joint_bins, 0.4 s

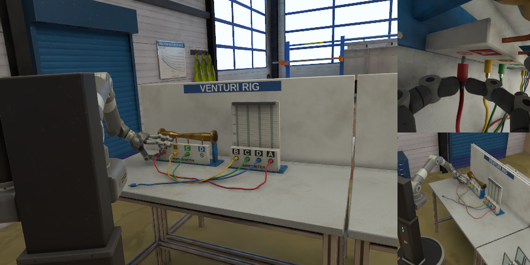R joints -4 65 1 66 144 -82 -12, 756 -163 57, 3 -80 -60, -30 -58 76, 7, tips 0 -18 158, 30 93 177, 0 12 161, -30 93 177. Torso joints 787. Base. Camera -824 -316 479, 98 -4 -20, -5 -100 -6

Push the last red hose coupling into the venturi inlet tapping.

129 129 128 125 128 127 127 0 128 128 128 128 128 128 128 128 128 128 128 128 128 128 128 128
